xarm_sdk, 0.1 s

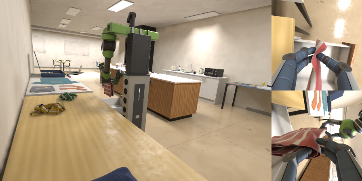R 368 35 991, 95 -1 -32, 32 -3 95, 0, tips 0 -5 142, 12 7 144, -12 7 144. L 555 32 970, 19 2 -98, -2 -100 -3, 0, tips 0 6 142, 12 -9 145, -12 -9 145. Base. Camera -1312 874 1309, 79 -58 -21, -58 -81 7
right.set_servo_cartesian([367.6, 34.7, 991.4, 108.7, -1.3, 89.0])
right.set_gripper_position(0)
right.move_thumb(0.0, -5.4, 141.6)
right.move_index(11.5, 6.7, 144.0)
right.move_middle(-11.5, 6.7, 144.1)
left.set_servo_cartesian([554.6, 31.9, 969.6, -178.5, -11.2, -1.4])
left.set_gripper_position(0)
left.move_thumb(0.0, 6.1, 141.5)
left.move_index(11.5, -9.0, 144.6)
left.move_middle(-11.5, -9.0, 144.8)
base.move(0.0, 0.0, 0.0)

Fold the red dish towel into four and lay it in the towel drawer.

right.set_servo_cartesian([327.7, 52.6, 949.9, 109.5, -3.2, 88.0])
right.move_thumb(0.0, 12.6, 131.2)
right.move_index(11.5, -7.6, 136.9)
right.move_middle(-11.5, -8.1, 136.5)
left.set_servo_cartesian([514.1, 46.0, 929.0, -176.6, -10.3, -2.7])
left.set_gripper_position(2)
left.move_thumb(0.0, -12.1, 131.5)
left.move_index(11.5, 7.7, 136.6)
left.move_middle(-11.5, 8.5, 136.0)
base.move(-0.1, 0.0, 0.0)
